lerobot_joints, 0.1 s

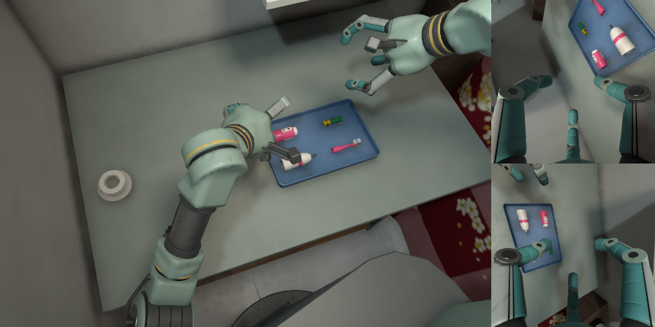R joints 61 67 -42 129 -142 104 -111, 488 -309 1092, 56 15 -81, 60 -76 27, 73, tips 0 -45 146, 38 22 146, -38 22 146. L joints 42 2 -40 107 69 -97 62, 520 -135 1001, 38 -69 -61, -73 19 -66, 73, tips 0 45 147, 39 -22 146, -39 -22 146. Torso joints 409. Camera 228 127 1616, 34 -26 -91, -54 -84 4
{"right_j1.pos": 61.1, "right_j2.pos": 66.8, "right_j3.pos": -41.9, "right_j4.pos": 129.2, "right_j5.pos": -141.8, "right_j6.pos": 104.3, "right_j7.pos": -111.1, "right_grip.pos": 52, "right_thumb_x.pos": 0.0, "right_thumb_y.pos": -45.3, "right_thumb_z.pos": 146.4, "right_index_x.pos": 38.4, "right_index_y.pos": 22.1, "right_index_z.pos": 146.3, "right_middle_x.pos": -38.4, "right_middle_y.pos": 22.1, "right_middle_z.pos": 146.3, "left_j1.pos": 41.6, "left_j2.pos": 2.0, "left_j3.pos": -40.4, "left_j4.pos": 107.1, "left_j5.pos": 68.8, "left_j6.pos": -97.2, "left_j7.pos": 61.8, "left_grip.pos": 51, "left_thumb_x.pos": 0.0, "left_thumb_y.pos": 44.6, "left_thumb_z.pos": 146.6, "left_index_x.pos": 38.6, "left_index_y.pos": -22.3, "left_index_z.pos": 146.4, "left_middle_x.pos": -38.6, "left_middle_y.pos": -22.2, "left_middle_z.pos": 146.4, "t1.pos": 408.5}

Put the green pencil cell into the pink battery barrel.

{"right_j1.pos": 61.0, "right_j2.pos": 66.2, "right_j3.pos": -44.4, "right_j4.pos": 128.2, "right_j5.pos": -143.0, "right_j6.pos": 104.5, "right_j7.pos": -114.1, "right_grip.pos": 52, "right_thumb_x.pos": 0.0, "right_thumb_y.pos": -45.6, "right_thumb_z.pos": 146.4, "right_index_x.pos": 38.6, "right_index_y.pos": 22.4, "right_index_z.pos": 146.4, "right_middle_x.pos": -38.6, "right_middle_y.pos": 22.4, "right_middle_z.pos": 146.4, "left_j1.pos": 43.5, "left_j2.pos": 0.6, "left_j3.pos": -42.0, "left_j4.pos": 102.2, "left_j5.pos": 71.3, "left_j6.pos": -94.5, "left_j7.pos": 47.7, "left_grip.pos": 52, "left_thumb_x.pos": 0.0, "left_thumb_y.pos": 44.7, "left_thumb_z.pos": 146.1, "left_index_x.pos": 38.9, "left_index_y.pos": -22.4, "left_index_z.pos": 146.4, "left_middle_x.pos": -38.9, "left_middle_y.pos": -22.4, "left_middle_z.pos": 146.4, "t1.pos": 408.5}
